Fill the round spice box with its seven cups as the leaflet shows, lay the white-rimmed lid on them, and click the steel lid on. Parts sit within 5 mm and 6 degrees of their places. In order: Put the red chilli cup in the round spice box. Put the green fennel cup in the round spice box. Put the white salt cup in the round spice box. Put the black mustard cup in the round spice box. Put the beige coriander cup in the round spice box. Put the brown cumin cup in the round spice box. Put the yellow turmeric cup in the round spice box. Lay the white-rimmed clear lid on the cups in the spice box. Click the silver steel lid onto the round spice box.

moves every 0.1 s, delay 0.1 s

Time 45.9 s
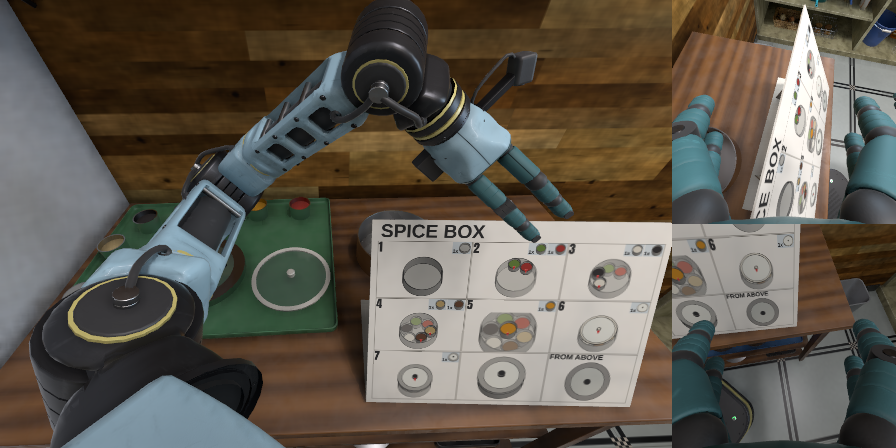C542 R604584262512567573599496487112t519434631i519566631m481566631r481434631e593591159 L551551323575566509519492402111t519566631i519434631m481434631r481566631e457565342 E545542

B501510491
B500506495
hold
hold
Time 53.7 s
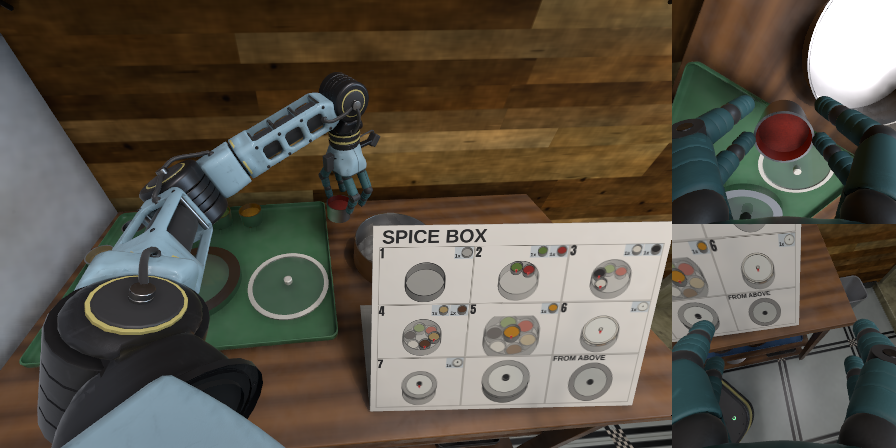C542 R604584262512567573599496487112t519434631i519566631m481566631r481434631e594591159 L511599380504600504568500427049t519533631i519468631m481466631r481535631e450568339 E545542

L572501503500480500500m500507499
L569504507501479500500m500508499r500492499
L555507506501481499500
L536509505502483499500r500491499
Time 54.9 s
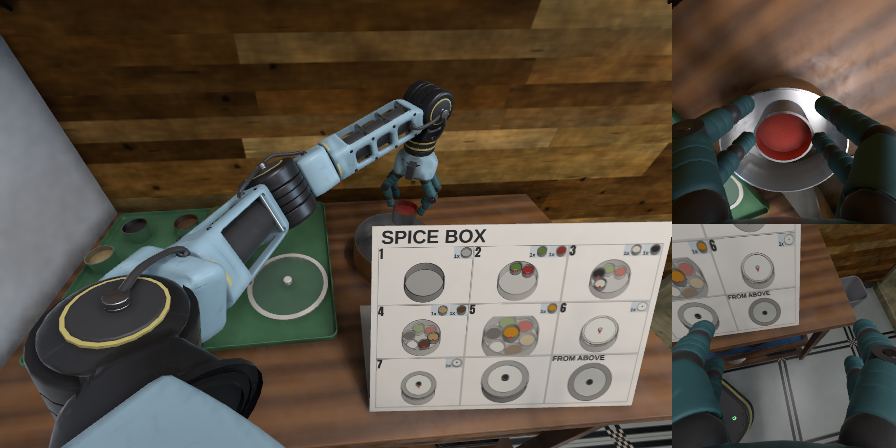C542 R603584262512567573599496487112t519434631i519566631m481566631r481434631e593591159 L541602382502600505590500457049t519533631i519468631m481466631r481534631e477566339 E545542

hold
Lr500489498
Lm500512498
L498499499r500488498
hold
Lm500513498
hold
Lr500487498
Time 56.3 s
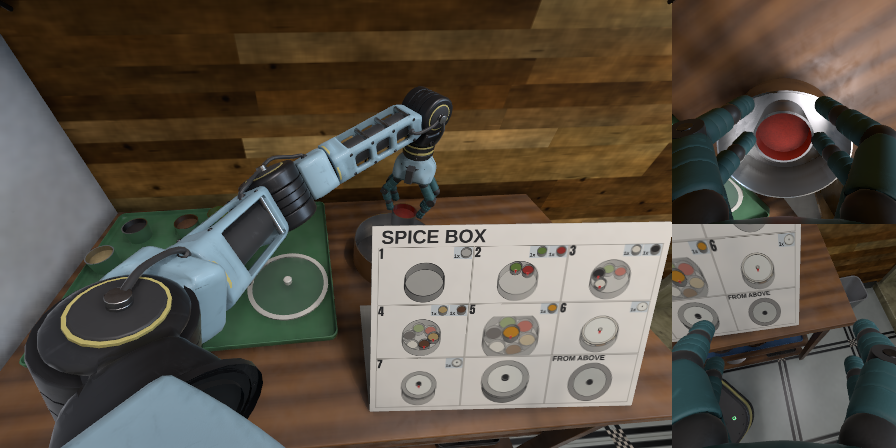C542 R603584262512567573599496487112t519434631i519566631m481566631r481434631e593591159 L541607383502600505590500457049t519533631i519468631m481466631r481534631e477568338 E545542

L500529500
L499528500
L499526499r500485497
L499522499m500515497
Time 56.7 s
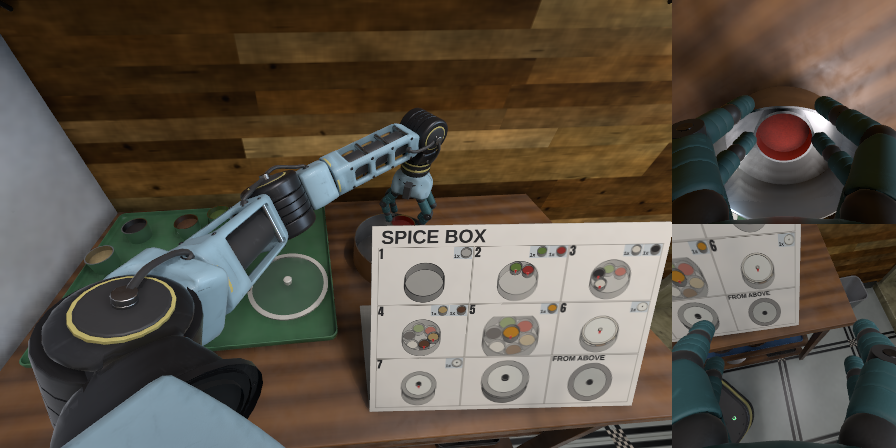C542 R603584262512567573599496487112t519434631i519566631m481566631r481434631e593591159 L541616383502600505590500457049t519533631i519468631m481466631r481534631e477571337 E545542

L499514499
hold
Lm500516497r500484497
hold
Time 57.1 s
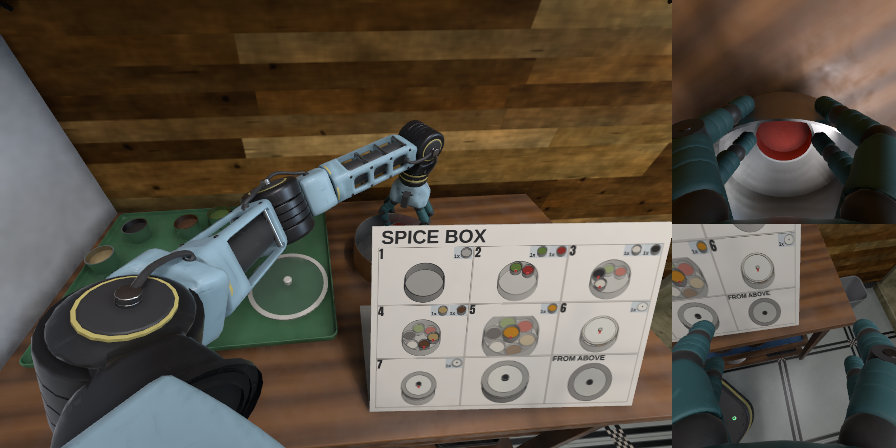C542 R603584262512567573599496487112t519434631i519566631m481566631r481434631e593591159 L541620383502600505590500457049t519533631i519468631m481466631r481534631e476573337 E545542

hold
L499500499t500506500i500493499m500509498r500491498
Li500493500m500508499r500492499
Lm500507499r500493499
Lm500506499r500494499
Lt500501500m500505499r500495499
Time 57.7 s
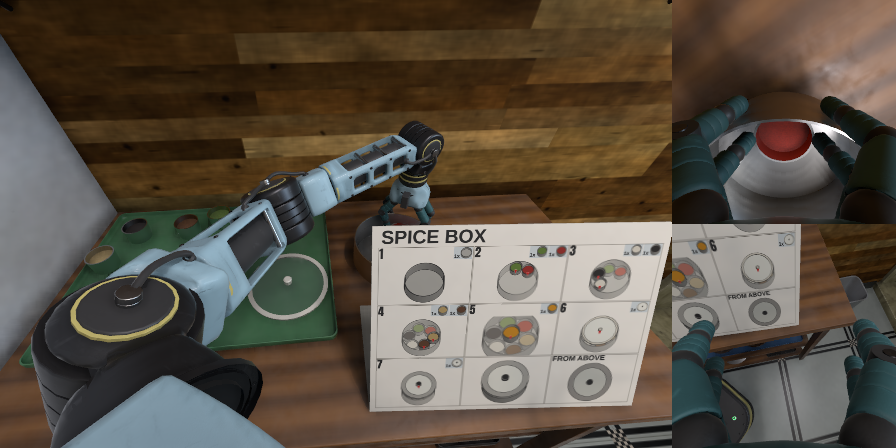C542 R603584262512567573599496487112t519434631i519566631m481566631r481434631e593591159 L541620383502600505590500457062t519539631i519461631m481465631r481535631e476573337 E545542

Lm500504499r500496499
Lm500503499
Lm500502500r500497500
Lm500502500r500498500
Lm500501500r500499500
Lm500501500r500500501
Lm500499500r500501500
Lr500501500
Lm500498500r500501500
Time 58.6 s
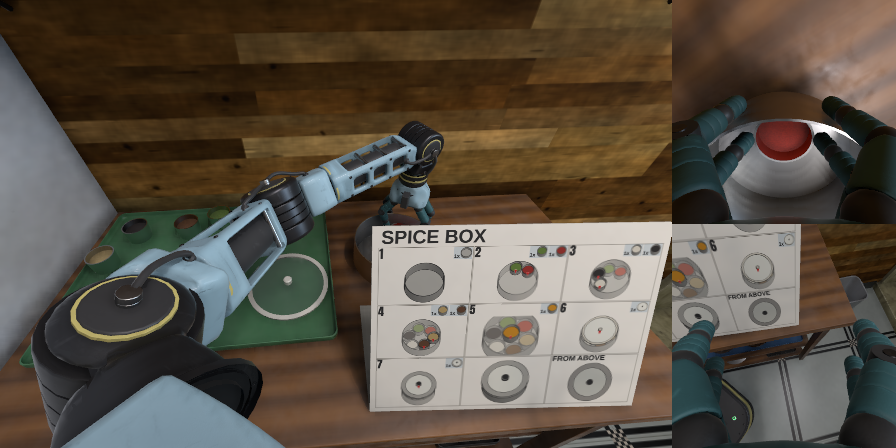C542 R603584262512567573599496487112t519434631i519566631m481566631r481434631e593591159 L541620383502600505590500457062t519539631i519461631m481464631r481536631e476573337 E545542

Lm500498500r500503500
Lm500497500
hold
hold
Lr500501500
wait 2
L499489499
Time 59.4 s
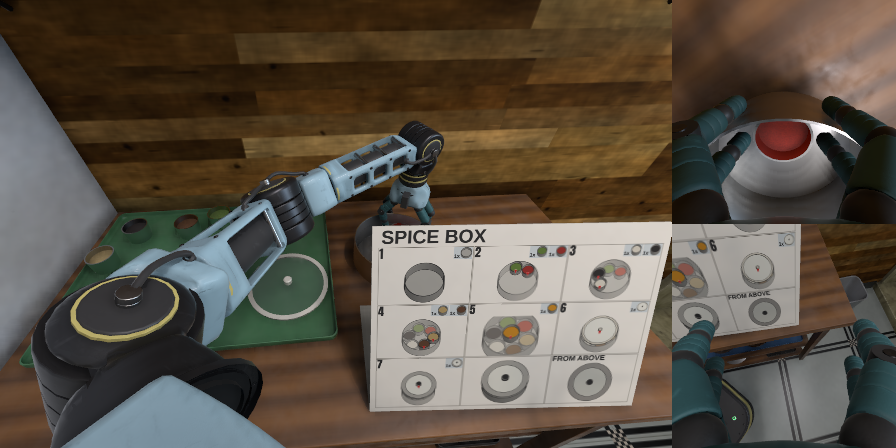C542 R603584262512567573599496487112t519434631i519566631m481566631r481434631e593591159 L541620383502600505590500457062t519539631i519461631m481461631r481539631e476573337 E545542

L499478499
L499464500
L499457500
L499460499
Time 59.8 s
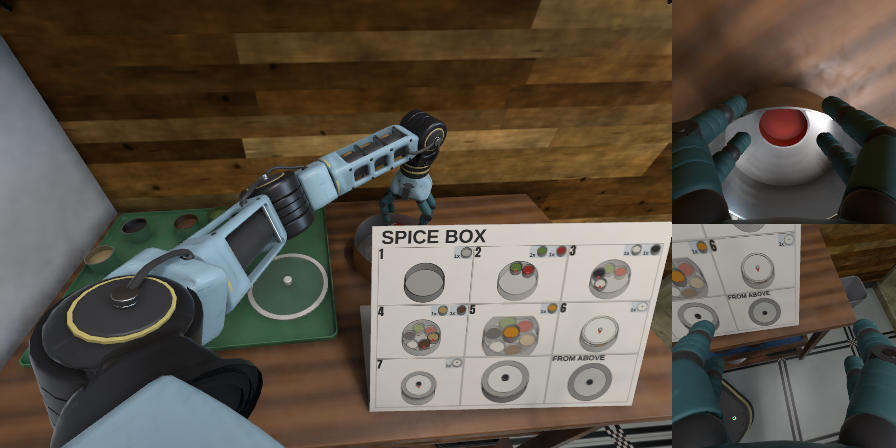C542 R603584262512567573599496487112t519434631i519566631m481566631r481434631e593591159 L541611383502600505590500457062t519539631i519461631m481461631r481539631e477569338 E545542

L499468499
L499480499
hold
hold
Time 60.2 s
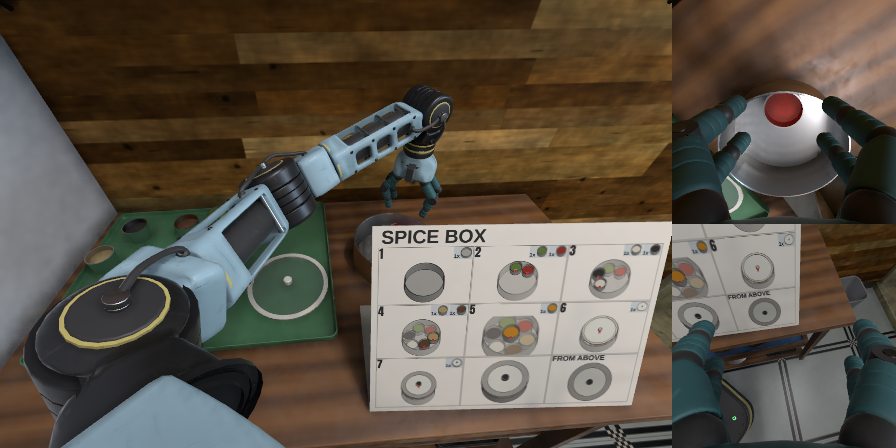C542 R603584262512567573599496487112t519434631i519566631m481566631r481434631e593591159 L541603383502600505590500457062t519539631i519461631m481461631r481539631e477565339 E545542

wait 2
R499498499 L499498499
R499492499e501493501 L499492499e503495499
R499483499e501484501 L499483499e503486499
R499474499e502475501 L499474499e503477499
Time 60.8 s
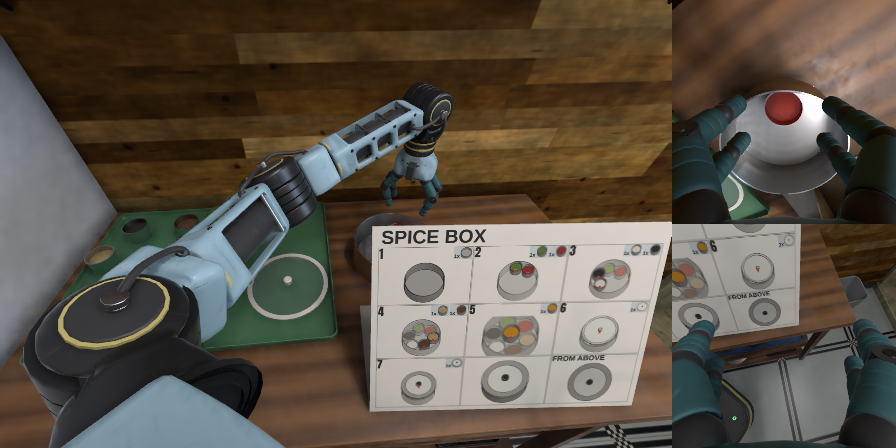C542 R603584262512567573599496487112t519434631i519566631m481566631r481434631e594590159 L541602383502600505590500457062t519539631i519461631m481461631r481539631e478565338 E545542

R499467499e504470503 L499467499e503471500
R499468499e503470502 L499468499e503470500
R500469499e502471502 L500469499e503471500
R500473499e500473501 L500473499e502472500
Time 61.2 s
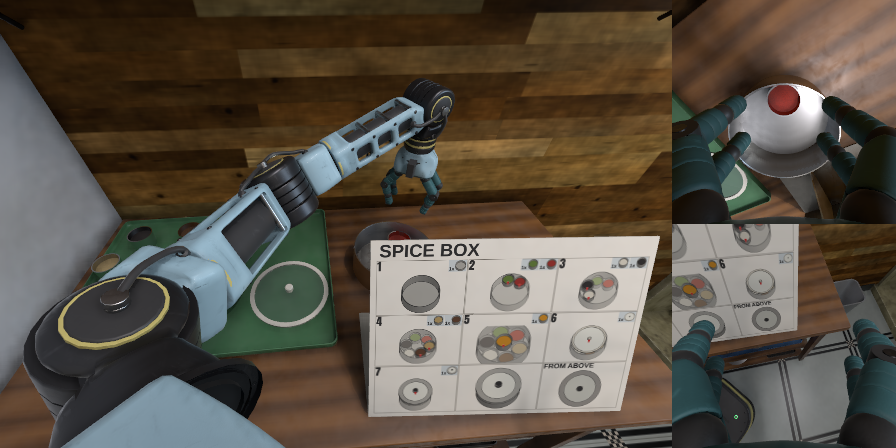C542 R603582262512567573599496487112t519434631i519566631m481566631r481434631e595589160 L541601383502600505590500457062t519539631i519461631m481461631r481539631e478564339 E545542

R499473499e500474501 L499473499e502473500
R499474499e500474501 L499474499e501473500
R499474499e500474501 L499474499e501474500
R499478500e498476499 L499477499e501476499
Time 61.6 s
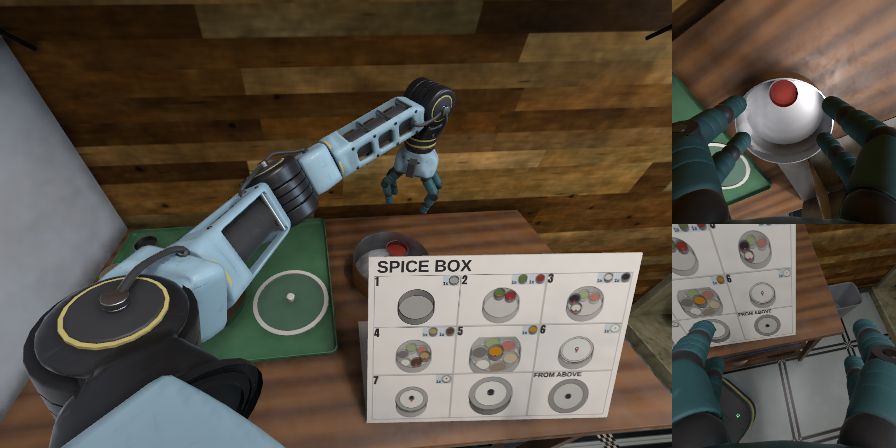C542 R603582262512567573599496487112t519434631i519566631m481566631r481434631e594589160 L541601383502600505590500457062t519539631i519461631m481461631r481539631e478564339 E545542

R499485500e497481498 L499484499e501482499
Re497489499
R499497499
hold
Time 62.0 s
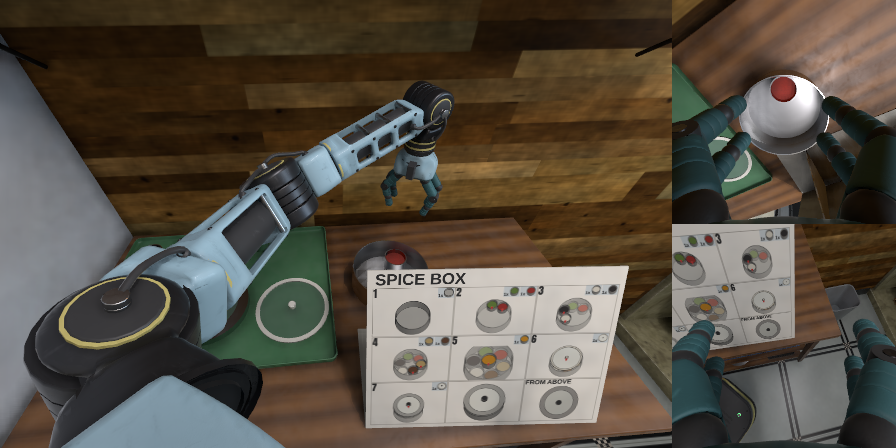C542 R603584262512567573599496487112t519434631i519566631m481566631r481434631e593591159 L541603383502600505590500457062t519539631i519461631m481461631r481539631e478566338 E545542

hold
hold
B495502507
B486507520
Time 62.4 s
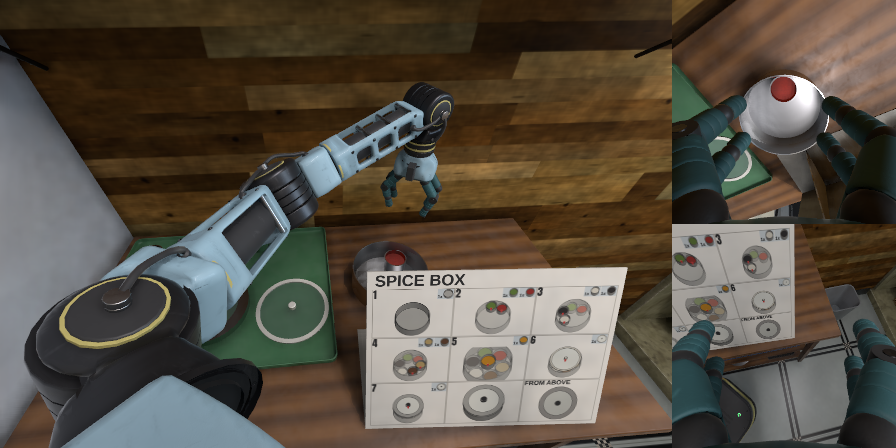C542 R603584262512567573599496487112t519434631i519566631m481566631r481434631e592591159 L541603383502600505590500457062t519539631i519461631m481461631r481539631e477566338 E545542

B478510530
B479510529
B488506517
hold
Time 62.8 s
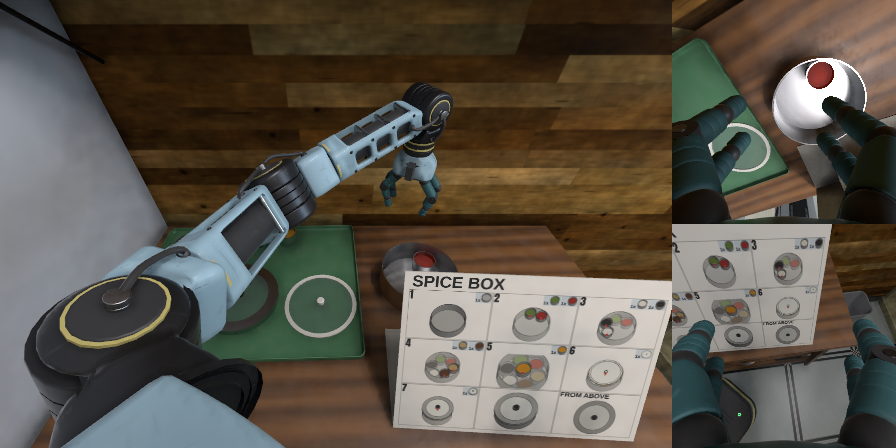C542 R604583262513567573599495487112t519434631i519566631m481566631r481434631e596591159 L542602383503600505590499457062t519539631i519461631m481461631r481539631e481566339 E545542

hold
hold
hold
hold
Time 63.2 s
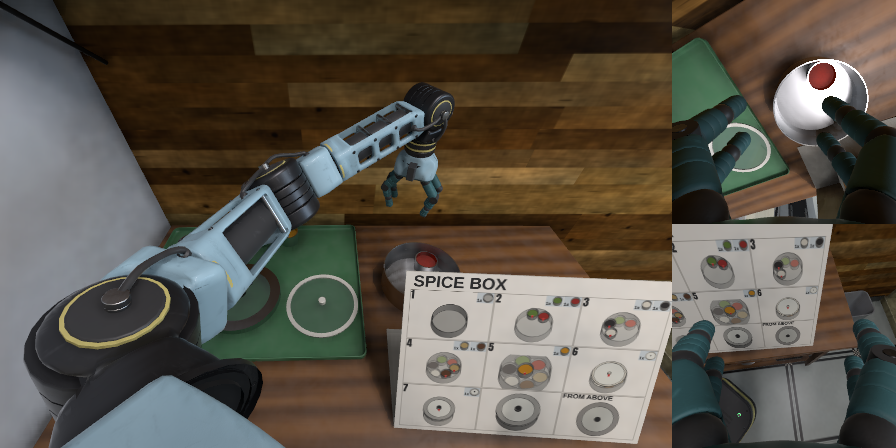C542 R603584262512567573599497487112t519434631i519566631m481566631r481434631e592591159 L540603383502600505590501457062t519539631i519461631m481461631r481539631e476566338 E545542

hold
hold
hold
hold
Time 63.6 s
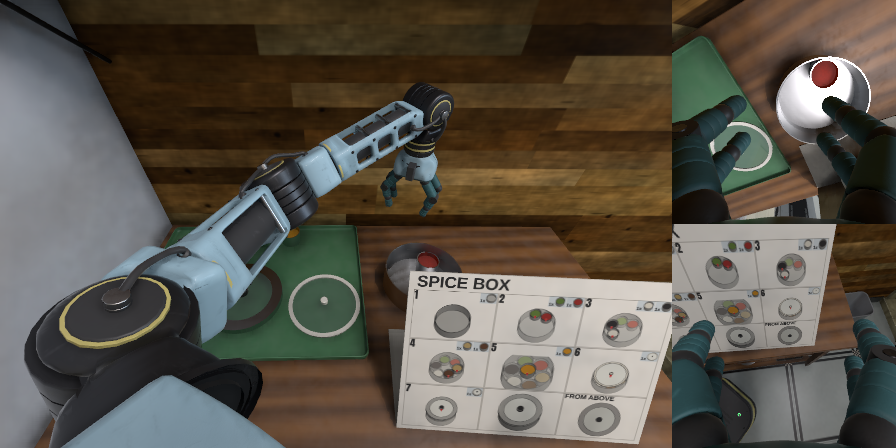C542 R603584262512567573599496487112t519434631i519566631m481566631r481434631e593591159 L541603383502600505590500457062t519539631i519461631m481461631r481539631e478566338 E545542

hold
hold
hold
L486503503500491500500t500503500i500497500m500497500r500503500
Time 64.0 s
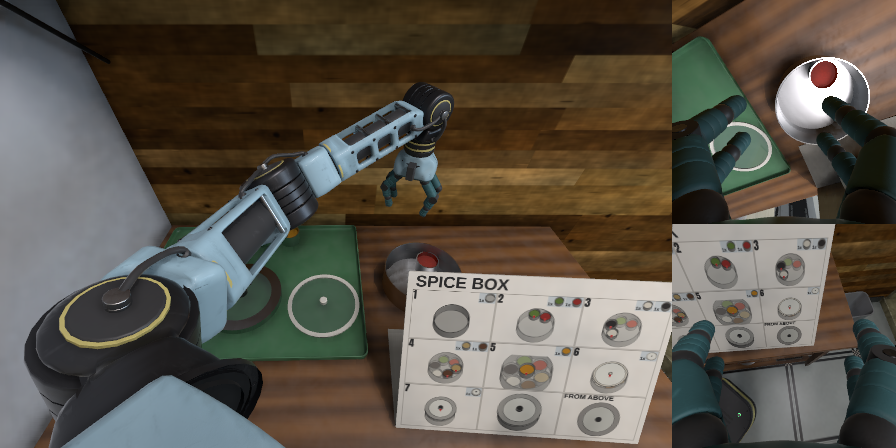C542 R603584262512567573599496487112t519434631i519566631m481566631r481434631e593591159 L541603383502600505590500457062t519539631i519461631m481461631r481539631e478566338 E545542

L473507507500481500500
L455512511500470500500
L443515514500463500500
L436517515500458500500
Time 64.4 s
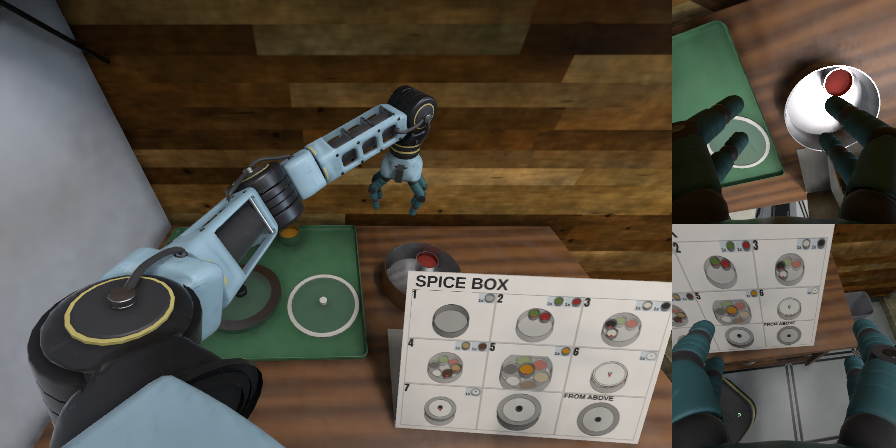C542 R603584262512567573599496487112t519434631i519566631m481566631r481434631e593591159 L529606386501600506598500483067t519542631i519458631m481458631r481542631e468569340 E545542

L435518514500456500500
L435518513500455500500
L435518513500455500500
L435517512499455500500
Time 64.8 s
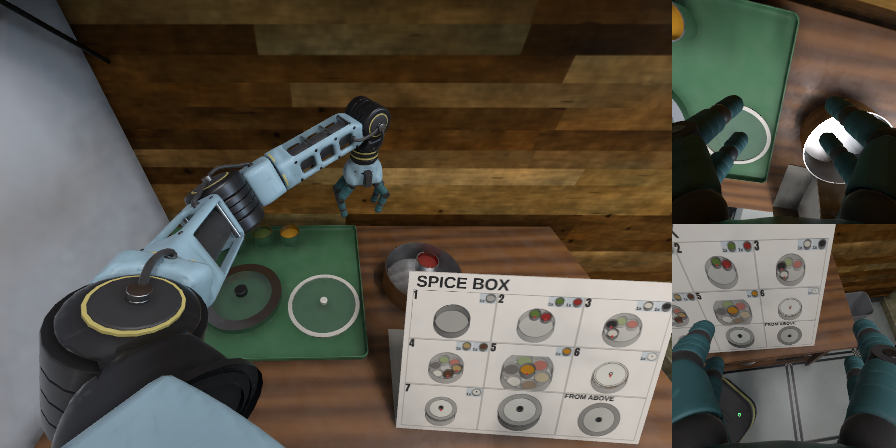C542 R603584262512567573599496487112t519434631i519566631m481566631r481434631e593591159 L508612391499600505595499533067t519542631i519458631m481458631r481542631e452572339 E545542

L435517511499456500500
L436517510500456501500
L436517510500456501500
L437518509500455501500
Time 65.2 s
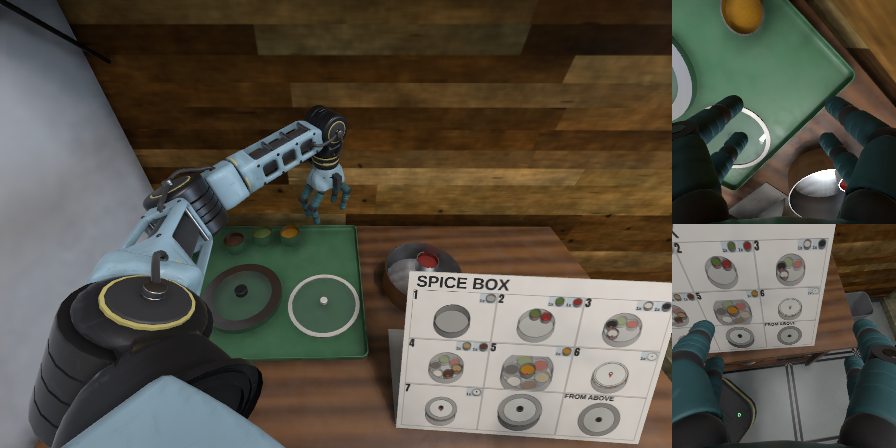C542 R604584262512567573599496487112t519434631i519566631m481566631r481434631e594591159 L488618395496600503567500574067t519542631i519458631m481458631r481542631e439571336 E545542

L438518508500455500500
L439517508500456500500
L440517507500456500500
L441517508500456501500
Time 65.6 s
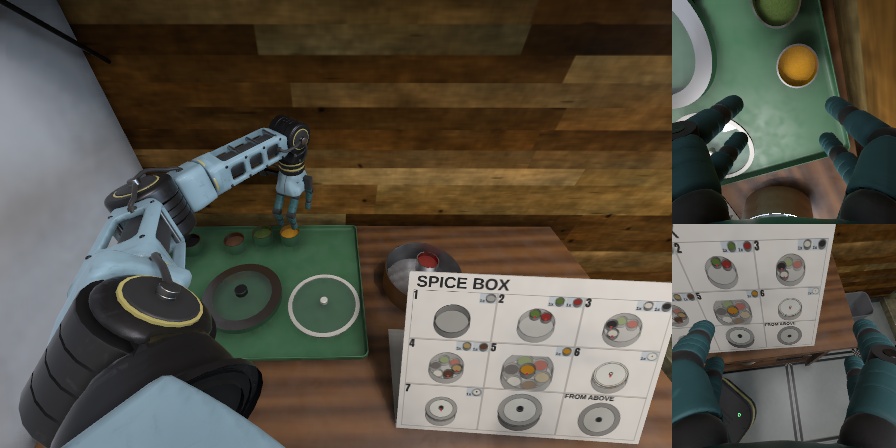C542 R604584262512567573599496487112t519434631i519566631m481566631r481434631e594591159 L468625398496600501522500598067t519542631i519458631m481458631r481542631e429568332 E545542

L442517507500456501500
L443517507500456501500
L446516507500458500500
L455513505501465500500
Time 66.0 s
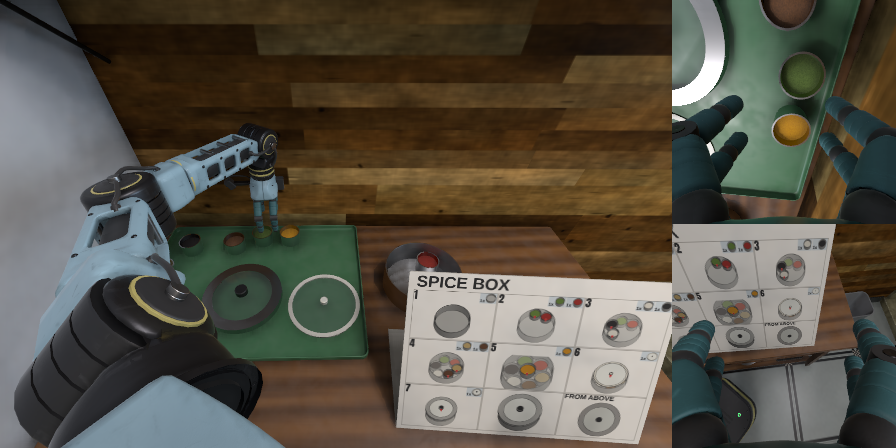C542 R604584262512567573599496487112t519434631i519566631m481566631r481434631e594591159 L449631401495600498472501596067t519542631i519458631m481458631r481542631e425566330 E545542

L467509504501474501500
L481505502501484501500
hold
hold
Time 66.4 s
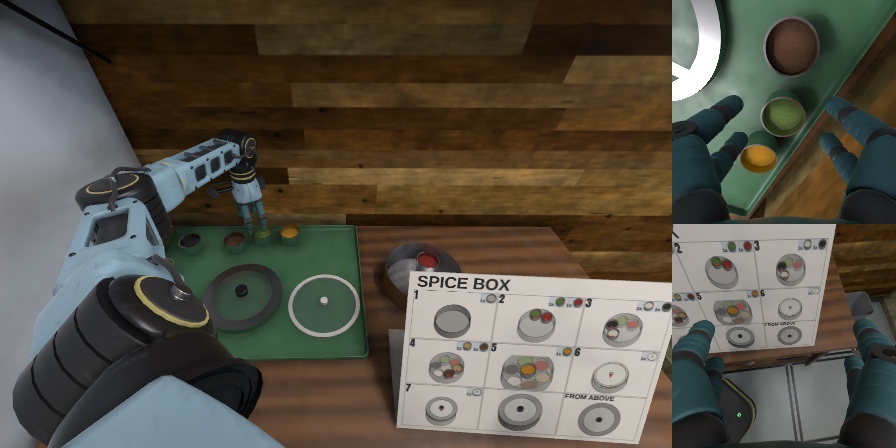C542 R604584262512567573599496487112t519434631i519566631m481566631r481434631e594591159 L441633402496600498450500587067t519542631i519458631m481458631r481542631e425566330 E545542

L499499498
hold
hold
hold
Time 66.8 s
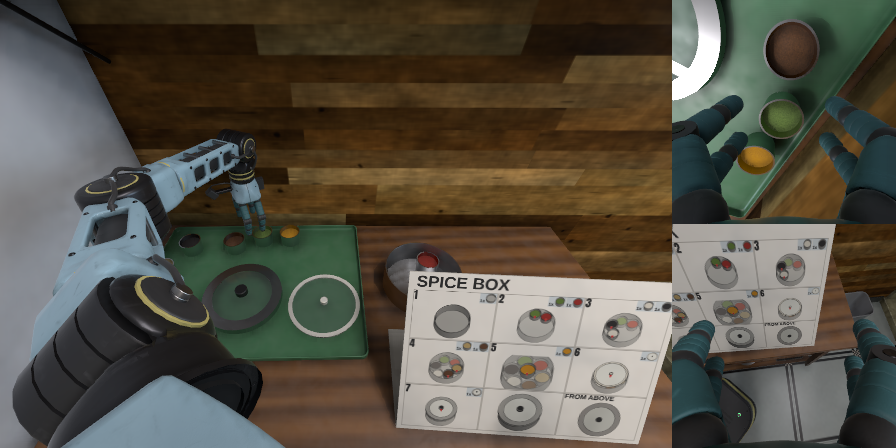C542 R604584262512567573599496487112t519434631i519566631m481566631r481434631e594591159 L440633402495600498450500587067t519542631i519458631m481458631r481542631e424566330 E545542

hold
hold
L501499499
hold
L501499498
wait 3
L502508499
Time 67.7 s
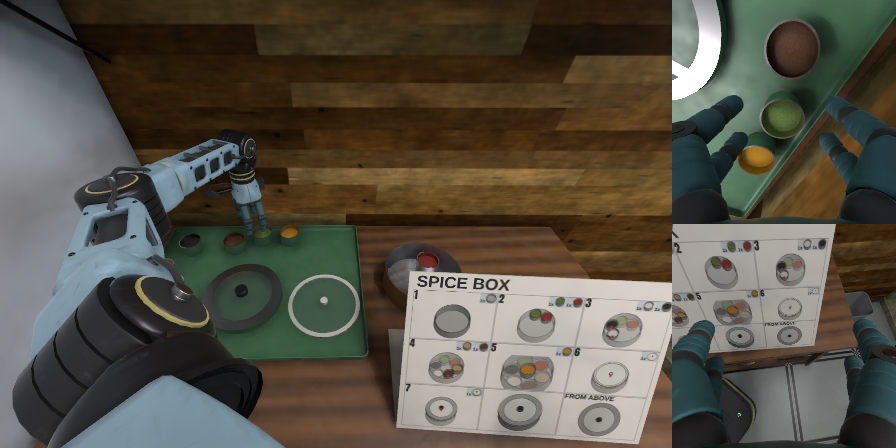C542 R604584262512567573599496487112t519434631i519566631m481566631r481434631e594591159 L441634402495600498450500587067t519542631i519458631m481458631r481542631e424566330 E545542

L503517498
L503524498
L502525498
L501523499
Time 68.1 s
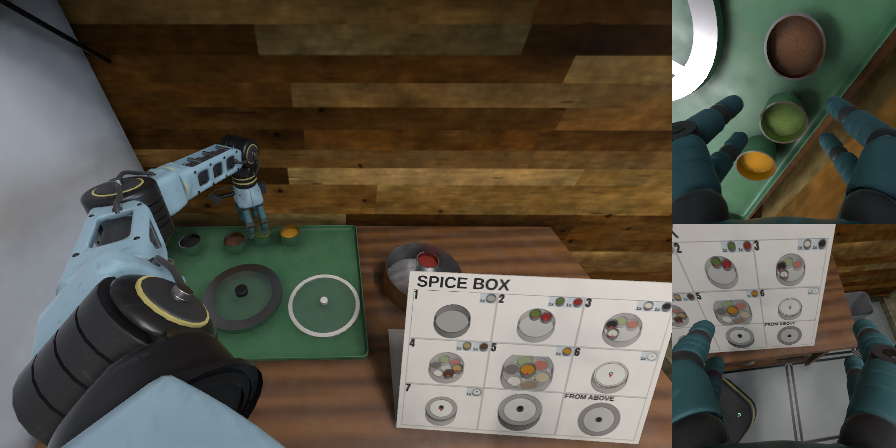C542 R604584262512567573599496487112t519434631i519566631m481566631r481434631e594591159 L441639402495600497450500587067t519542631i519458631m481458631r481542631e426569330 E545542

L501520498
L501513498
L500506498500500500500
L500501499
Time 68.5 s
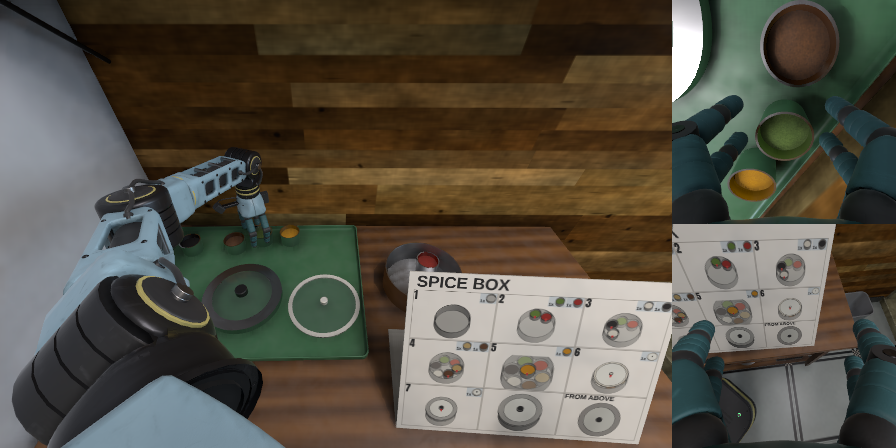C542 R604584262512567573599496487112t519434631i519566631m481566631r481434631e594591159 L442645402495600497450500587067t519542631i519458631m481458631r481542631e428572330 E545542

hold
hold
hold
Lt500488500i500511500m500512500r500488500
L500500499
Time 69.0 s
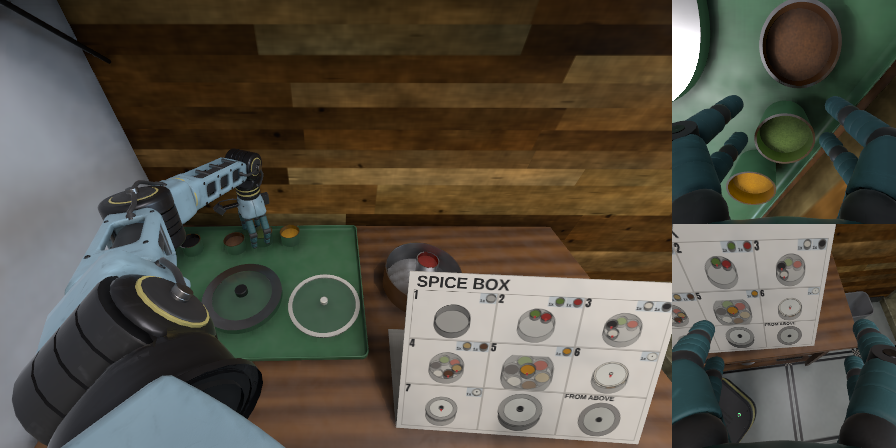C542 R604584262512567573599496487112t519434631i519566631m481566631r481434631e594591159 L442646402495600497450500587067t519542631i519458631m481458631r481542631e428572330 E545542

Lt500497500i500504500m500504500r500496500
Lt500492498i500515497m500516497r500484497
Lt500483496i500528492m500530492r500470492
Lt500475492i500538485m500541485r500460485
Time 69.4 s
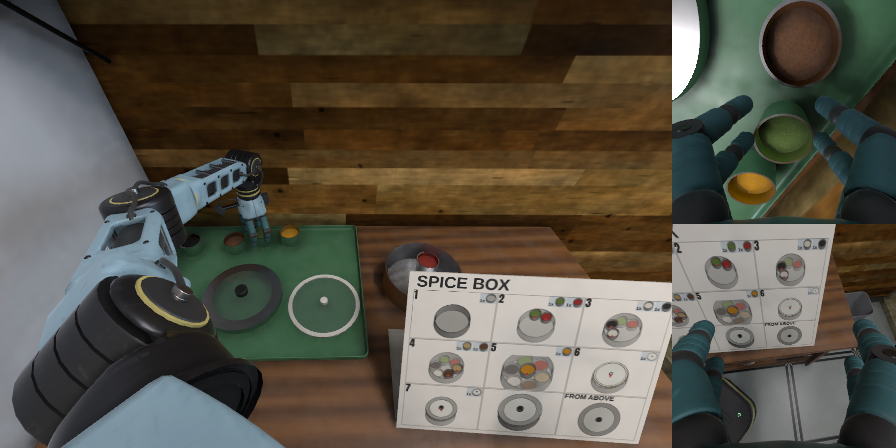C542 R604584262512567573599496487112t519434631i519566631m481566631r481434631e594591159 L442646402496600497450500587043t519530630i519471631m481466631r481534631e428572330 E545542

Lt500484495i500525490m500537487r500464487
Lt500512504i500481505m500504500r500496500
L499497498500501500500t500520506i500470510m500502500r500498500
L499486499500502500500t500519505i500471508
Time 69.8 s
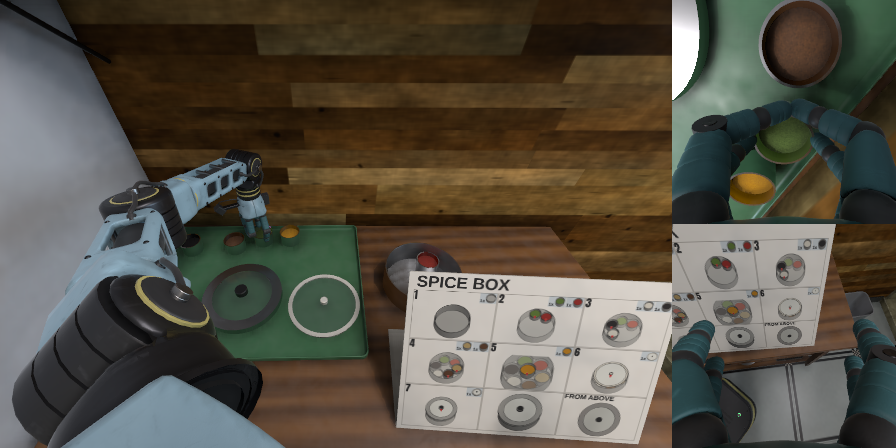C542 R604584262512567573599496487112t519434631i519566631m481566631r481434631e594591159 L442646402496600497450500587014t519519628i519489626m481466631r481534631e428572330 E545542

L501473499500505500500i500485503
L507462499500514500500m500504500r500496500
L515459497500523500500t500501500m500505500r500495500
L528461494500529500500i500499500
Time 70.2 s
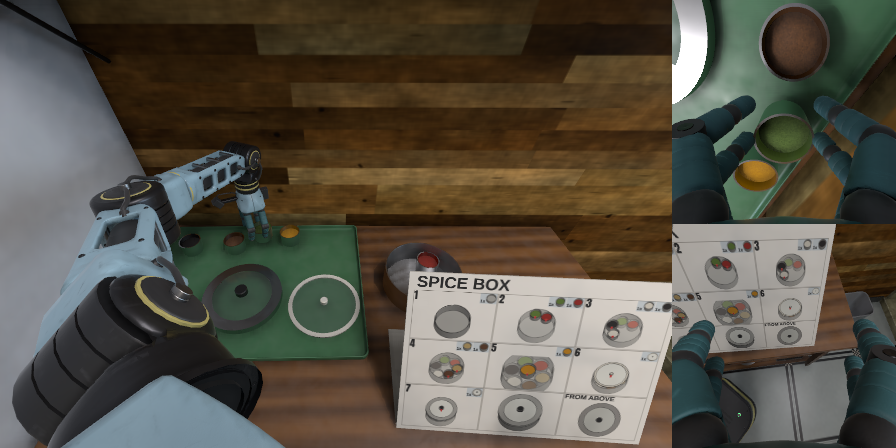C542 R604584262512567573599496487112t519434631i519566631m481566631r481434631e594591159 L443638402495600498458500591049t519533631i519468631m481465631r481535631e426568330 E545542

L542465491500532500500
L554472488500531500500m500506500r500494499
L562478486500529500500
L566485485500526499500r500493499
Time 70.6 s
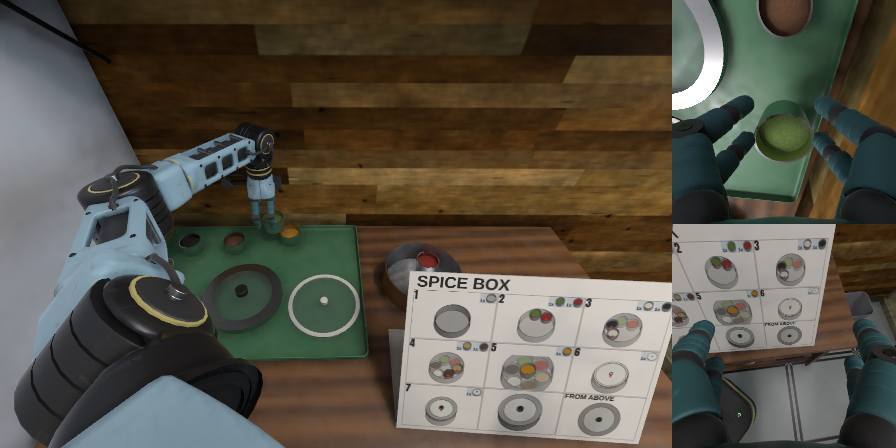C542 R604584262512567573599496487112t519434631i519566631m481566631r481434631e594591159 L456627400494600500492500600049t519533631i519467631m481465632r481535631e427567331 E545542

L568489484500523499500m500507499
L569493483500521499500r500493499
L569495483500519500500m500508499
L570496483500518500500r500492499
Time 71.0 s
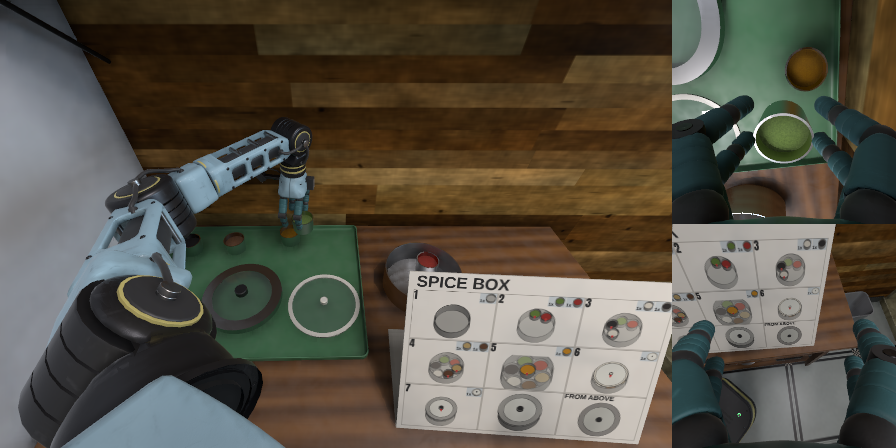C542 R604584262512567573599496487112t519434631i519566631m481566631r481434631e594591159 L479624395495600501519500598049t519533631i519467631m481465632r481534631e435572334 E545542

L569498483500517500500m500508499
L570498482500517499500m500509498
L569499482500516499500
L569500482500516499500m500509498r500491499
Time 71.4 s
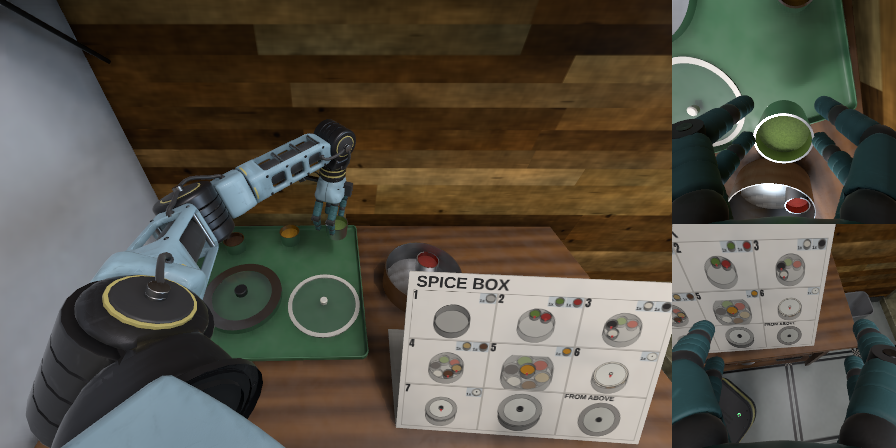C542 R604584262512567573599496487112t519434631i519566631m481566631r481434631e594591159 L501623389495600502537500593049t519533631i519467631m481466631r481535631e450576337 E545542

L569500483500517499500
L569501483500520500500m500510498
L568502483500523500500r500490498
L563504485501526500500
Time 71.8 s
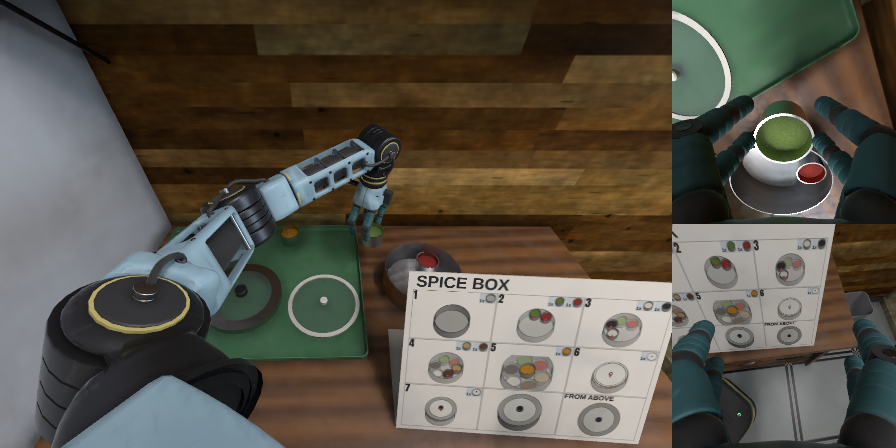C542 R603584262512567573599496487112t519434631i519566631m481566631r481434631e593591159 L524624384495600502555501583049t519533631i519467631m481466631r481535631e468576337 E545542

L555505488501528499500m500510499
L539506492501526499500r500489498
L523505495501520499500m500511499
L509504498501513499500
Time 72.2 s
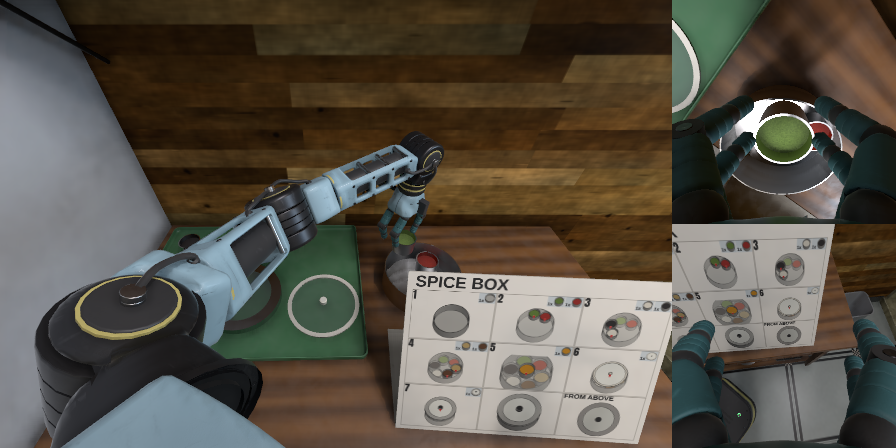C542 R603584262512567573599496487112t519434631i519566631m481566631r481434631e593591159 L541626381496600503577501563049t519533631i519467631m481466631r481534631e480575335 E545542

hold
Lm500512499r500488499
hold
hold
